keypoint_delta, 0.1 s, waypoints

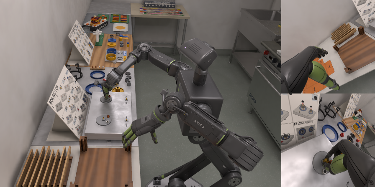R -177 970 1425, 1 100 0, -44 0 90, 4, tips 15 32 124, 16 57 125, 7 44 66, -10 41 58, -21 40 53. L 38 707 740, 0 100 0, 100 0 5, 96, tips 15 12 123, 21 -106 124, 4 -106 125, -13 -107 122, -28 -104 102. Base. Camera 1060, 3 55 83, 100 -5 0

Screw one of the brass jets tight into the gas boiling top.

R501499501486500502515500497t501515495i502487495m500501498r499501499l500501499 L500500501500500500500500500 B500500500
